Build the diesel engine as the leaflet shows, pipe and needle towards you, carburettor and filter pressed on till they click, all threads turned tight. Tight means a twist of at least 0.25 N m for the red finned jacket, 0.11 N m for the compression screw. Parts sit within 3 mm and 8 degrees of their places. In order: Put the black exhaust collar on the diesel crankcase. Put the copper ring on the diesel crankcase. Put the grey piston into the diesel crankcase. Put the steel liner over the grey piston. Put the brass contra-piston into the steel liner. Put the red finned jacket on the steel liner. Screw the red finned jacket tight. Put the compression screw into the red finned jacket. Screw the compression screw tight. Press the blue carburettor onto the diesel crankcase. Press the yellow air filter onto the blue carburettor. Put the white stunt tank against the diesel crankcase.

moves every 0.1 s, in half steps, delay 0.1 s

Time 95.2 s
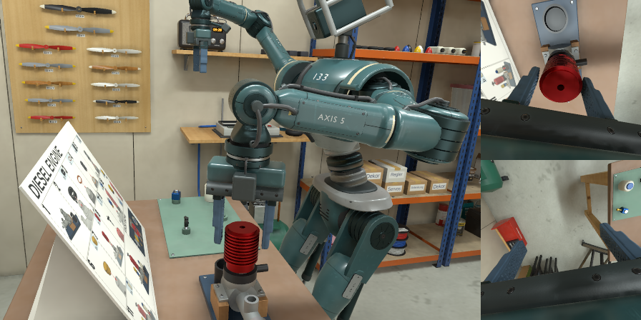C515 R467511571500600501530501405110e516467627 L504568382498600502600502502062e579524397

L500500500502390499500
L500500500503390497500
L500500500503390497500e498496500
L500500500501390496500
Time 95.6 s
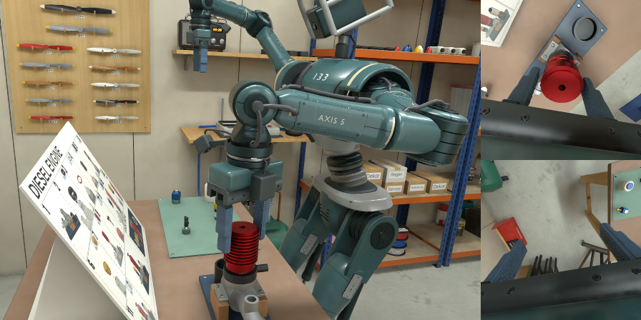C515 R468511571500600501530501405110e516467627 L504568382498600503566499575062e578525397

L500500500500394498500
L500500500500430500500
L500500500500474500500
hold
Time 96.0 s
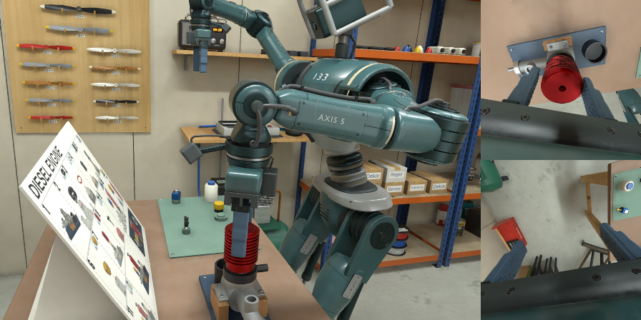C515 R468511571500600501530501405110e516466627 L504568382497600502511498599062e579524397

hold
L500500500500500500486
hold
hold
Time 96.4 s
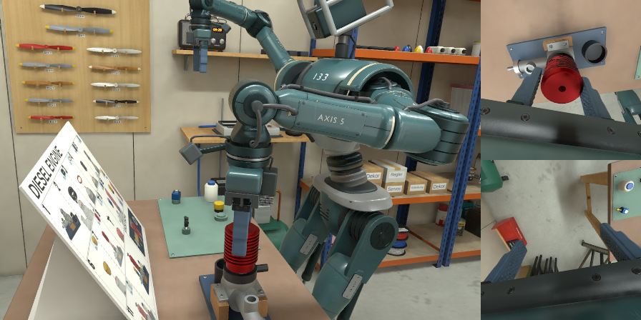C515 R468511571500600501530501405110e516466627 L504568383498600502510498599053e578524397

hold
L500500498500506500500
L500500498500542500495
L500500498500584502500
